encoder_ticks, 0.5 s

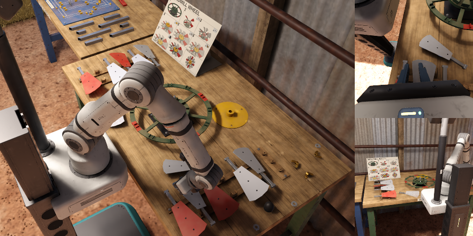R joints 55 32 118 14 63 12, 298 -256 107, -12 56 -82, 98 21 1, 24. Torso joints 564. Base. Camera -102 -830 1202, 38 57 -73, 84 -53 2
2676,2416,3387,2212,2767,2184,24,564,0,0,2048

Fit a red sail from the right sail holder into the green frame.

2770,2430,3417,2235,2725,2202,24,564,0,0,2048
